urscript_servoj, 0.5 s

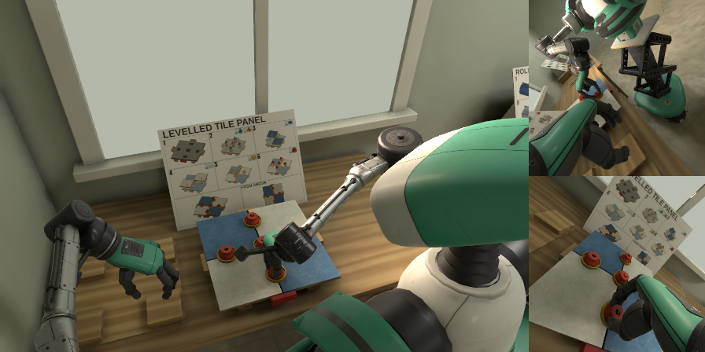R joints 99 8 -101 111 58 -101 124, 401 65 80, 1 1 -100, 93 -36 1, 20, tips 14 28 124, 23 59 125, 8 67 126, -10 43 56, -22 42 51. L joints 106 70 -97 85 129 -97 -98, 439 342 156, 1 0 -100, 44 90 1, 42, tips 15 -18 124, 24 -75 126, 6 -75 125, -10 -40 66, -21 -39 60. Torso joints 248. Base. Camera -77 410 798, 66 -45 -60, -56 -83 0
servoj([1.7359, 0.1465, -1.7541, 1.9408, 1.0051, -1.7557, 2.1681]) # right
rq_move(202) # right
set_thumb([0.014, 0.028, 0.124]) # right
set_index([0.023, 0.059, 0.125]) # right
set_middle([0.008, 0.067, 0.126]) # right
set_ring([-0.010, 0.043, 0.056]) # right
set_little([-0.022, 0.042, 0.051]) # right
servoj([1.8521, 1.2181, -1.7009, 1.4917, 2.2538, -1.6965, -1.7104]) # left
rq_move(144) # left
set_thumb([0.015, -0.018, 0.124]) # left
set_index([0.024, -0.075, 0.126]) # left
set_middle([0.006, -0.075, 0.125]) # left
set_ring([-0.010, -0.040, 0.066]) # left
set_little([-0.021, -0.039, 0.060]) # left
set_torso([0.248])
set_base([0.000, 0.000, 0.0000])

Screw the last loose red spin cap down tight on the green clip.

servoj([1.7190, 0.1188, -1.7402, 1.9065, 1.0368, -1.8202, 2.2399]) # right
rq_move(242) # right
set_thumb([0.020, 0.052, 0.116]) # right
set_index([0.022, 0.050, 0.122]) # right
set_middle([0.005, 0.047, 0.118]) # right
set_little([-0.021, 0.041, 0.052]) # right
servoj([1.8537, 1.2198, -1.7000, 1.4973, 2.2536, -1.6954, -1.7062]) # left
rq_move(145) # left
set_thumb([0.014, -0.018, 0.124]) # left
set_ring([-0.010, -0.041, 0.066]) # left
set_base([0.000, 0.000, -0.0002])
